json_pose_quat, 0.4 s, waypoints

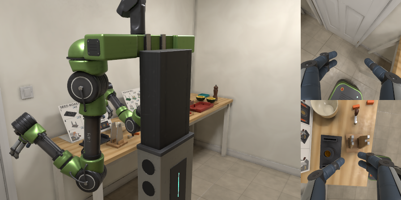R 628 -322 1026, -4 -27 -96, -98 -18 9, 31, tips 0 -24 145, 12 24 146, -12 25 146. L 492 323 1051, 56 13 -82, 39 -91 13, 66, tips 0 42 145, 12 -41 147, -12 -41 146. Base. Camera -647 771 1560, 61 -76 -24, -78 -62 0
{"right": {"position": [0.628, -0.322, 1.026], "rotation": [0.120, 0.764, -0.630, 0.071], "gripper": 0.031, "thumb": [0.000, -0.024, 0.145], "index": [0.012, 0.024, 0.146], "middle": [-0.012, 0.025, 0.146]}, "left": {"position": [0.492, 0.323, 1.051], "rotation": [0.001, -0.929, -0.212, -0.302], "gripper": 0.066, "thumb": [0.000, 0.042, 0.145], "index": [0.012, -0.041, 0.147], "middle": [-0.012, -0.041, 0.146]}, "base": [0.000, 0.000, 0.000]}

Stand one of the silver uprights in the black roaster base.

{"right": {"position": [0.571, -0.367, 1.003], "rotation": [0.147, 0.732, -0.658, 0.101], "gripper": 0.023, "thumb": [0.000, -0.021, 0.145], "index": [0.012, 0.022, 0.146], "middle": [-0.012, 0.021, 0.146]}, "left": {"position": [0.492, 0.322, 1.051], "rotation": [0.002, -0.929, -0.211, -0.303]}}
